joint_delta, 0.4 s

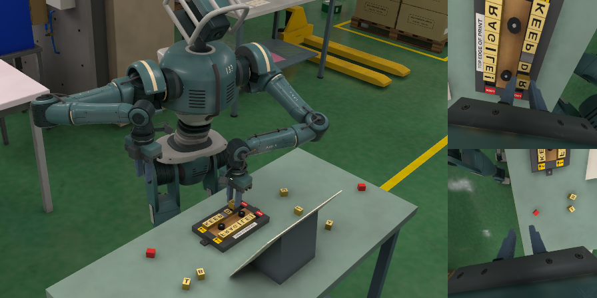R joints 72 88 -60 136 -81 98 120, 291 -328 260, 0 1 -100, 95 33 0, 28. L joints 67 15 -96 110 65 -87 22, 310 -8 64, 0 0 -100, -97 -26 0, 25. Torso joints 494. Base. Camera 1511 -843 1163, -72 47 -52, 52 85 6

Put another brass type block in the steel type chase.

L492500493495490507499492 B500500500
